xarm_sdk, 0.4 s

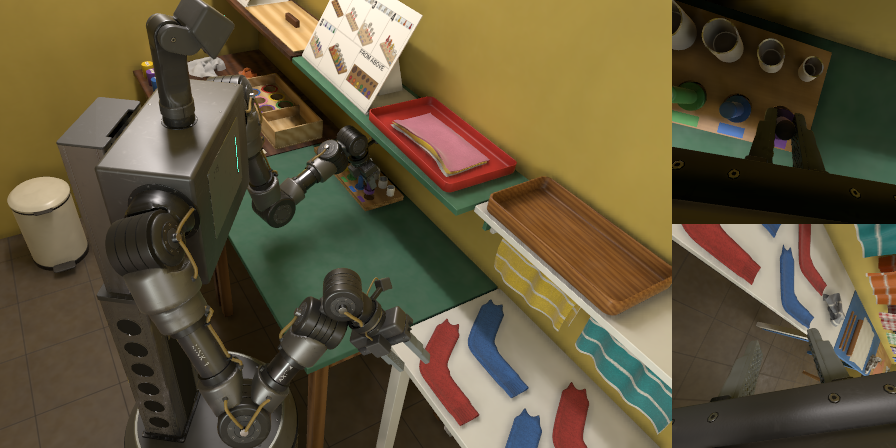R 549 -251 270, 69 -6 -72, 72 -6 69, 50. L 430 569 77, 33 25 -91, 61 -79 0, 17. Base. Camera 435 -893 1155, -6 75 -66, 99 12 5
right.set_servo_cartesian([548.6, -250.7, 270.4, 136.1, 0.0, 84.8])
right.set_gripper_position(389)
left.set_servo_cartesian([430.0, 568.8, 76.8, 179.8, -24.8, 37.9])
left.set_gripper_position(132)
base.move(0.0, 0.0, 0.0)

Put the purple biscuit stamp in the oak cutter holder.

right.set_servo_cartesian([548.6, -250.8, 270.4, 136.1, 0.0, 84.8])
left.set_servo_cartesian([431.0, 568.7, 73.3, 179.9, -24.8, 38.4])
left.set_gripper_position(111)
